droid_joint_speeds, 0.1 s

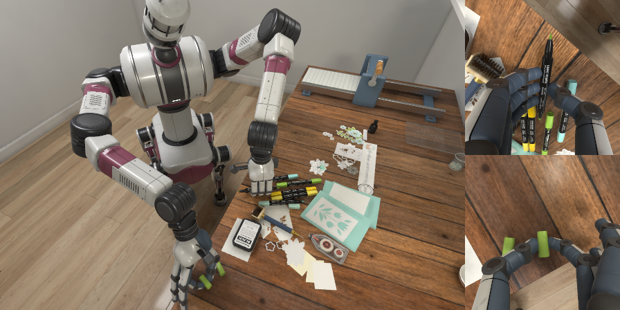R joints 132 8 70 49 92 57 -70, 910 -74 29, 47 7 -88, 37 -92 13, 7, tips 0 -13 143, 23 78 145, 0 13 145, -23 77 145. L joints 164 15 29 91 -40 -53 24, 692 172 33, -1 0 -100, -97 22 1, 7, tips 0 15 144, 23 -9 146, 0 -10 146, -23 -10 146. Torso joints 31. Camera 1162 -71 714, -67 22 -71, 34 94 -3

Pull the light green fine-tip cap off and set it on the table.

[-0.09, -0.06, 0.00, -0.13, 0.00, -0.04, -0.06, 1.00, 0.000, 0.000, 0.000, 0.000, 0.000, 0.000, 0.000, 0.000, 0.000, 0.000, 0.000, 0.000, -0.03, -0.02, -0.05, 0.05, -0.07, 0.16, 0.03, 1.00, 0.000, 0.000, 0.000, 0.000, 0.000, 0.000, 0.000, 0.000, 0.000, 0.000, 0.000, 0.000, 0.000]
